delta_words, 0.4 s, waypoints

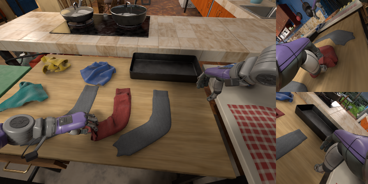R 260 352 312, 0 100 0, -19 0 98, 50, tips 15 15 124, 21 79 125, 4 80 125, -13 80 122. L -189 483 216, 36 92 17, -83 39 -40, 8, tips 15 -35 124, 21 -59 126, 4 -59 125, -13 -59 121. Base. Head 0 49. Camera 1305, 0 75 66, 100 0 0

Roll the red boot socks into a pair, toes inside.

R right 0 tipaway 0 close 1t500500500i500500500m500500500r500500500 L left 3 near 2 tipaway 4 tipright 8 close 1t500500500i500501500m500501500 E500500
